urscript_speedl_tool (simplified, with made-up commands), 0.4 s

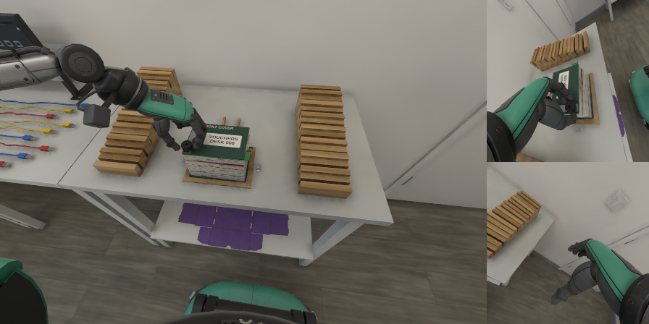R 447 205 201, -1 100 1, 13 -1 99, 96, tips 15 -12 123, 21 106 124, 4 106 125, -13 107 122, -28 104 102. L -139 340 306, -1 100 -1, -96 -2 -29, 28, tips 15 -25 125, 24 -68 125, 6 -68 126, -10 -40 66, -22 -40 58. Base. Head 8 45. Camera 463, -2 80 59, 100 2 0

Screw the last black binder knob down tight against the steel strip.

right: speedl(in_tool([0.000, 0.000, 0.000, 0.00, 0.00, 0.00]), a=5)
right: rq_move(0)
right: set_thumb([0.000, 0.000, 0.000])
right: set_index([0.000, 0.000, 0.000])
right: set_middle([0.000, 0.000, 0.000])
right: set_ring([0.000, 0.000, 0.000])
right: set_little([0.000, 0.000, 0.000])
left: speedl(in_tool([0.003, -0.001, 0.000, 0.01, 0.00, -1.61]), a=5)
left: rq_move(182)
left: set_thumb([0.000, 0.000, 0.000])
left: set_index([0.000, 0.000, 0.000])
left: set_middle([0.000, 0.000, 0.000])
left: set_ring([0.000, 0.000, 0.000])
left: set_little([0.002, 0.001, 0.002])
set_base([0.000, 0.000, 0.000])
set_head([0.00, 0.00])
